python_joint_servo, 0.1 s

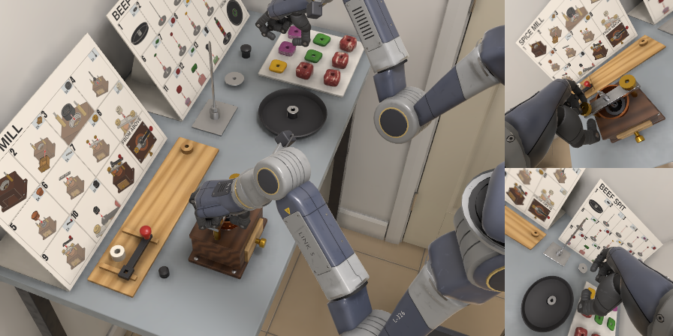R joints -3 41 26 96 -3 -99 -24, 553 -294 212, 0 0 -100, 100 0 0, 22, tips 16 21 106, 17 73 108, 6 44 74, -10 40 66, -21 39 59. L joints 23 28 -46 104 3 -89 28, 514 125 136, 1 0 -100, -100 -2 -1, 20, tips 17 -25 106, 16 -75 109, 6 -43 74, -10 -40 66, -21 -39 59. Torso joints 681. Base. Camera 194 743 1127, 25 -59 -77, -93 -38 -1
right.servo_j([-0.046, 0.722, 0.447, 1.677, -0.057, -1.733, -0.421])
right.gripper.move(0.022)
right.move_thumb(0.016, 0.021, 0.106)
right.move_index(0.017, 0.073, 0.108)
right.move_middle(0.006, 0.044, 0.074)
right.move_ring(-0.010, 0.040, 0.066)
right.move_little(-0.021, 0.039, 0.059)
left.servo_j([0.401, 0.484, -0.805, 1.814, 0.061, -1.554, 0.489])
left.gripper.move(0.020)
left.move_thumb(0.017, -0.025, 0.106)
left.move_index(0.016, -0.075, 0.109)
left.move_middle(0.006, -0.043, 0.074)
left.move_ring(-0.010, -0.040, 0.066)
left.move_little(-0.021, -0.039, 0.059)
torso.move(0.681)
base.move(0.000, 0.000, 0.000)

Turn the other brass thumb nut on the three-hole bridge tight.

right.servo_j([-0.048, 0.720, 0.447, 1.683, -0.058, -1.736, -0.419])
right.gripper.move(0.023)
right.move_index(0.018, 0.073, 0.108)
right.move_middle(0.006, 0.043, 0.073)
right.move_ring(-0.010, 0.040, 0.065)
left.servo_j([0.348, 0.553, -0.785, 1.720, 0.091, -1.526, 0.512])
left.gripper.move(0.017)
left.move_index(0.017, -0.068, 0.107)
left.move_middle(0.006, -0.043, 0.073)
left.move_ring(-0.010, -0.040, 0.065)
left.move_little(-0.021, -0.039, 0.060)
base.move(0.000, 0.000, -0.001)
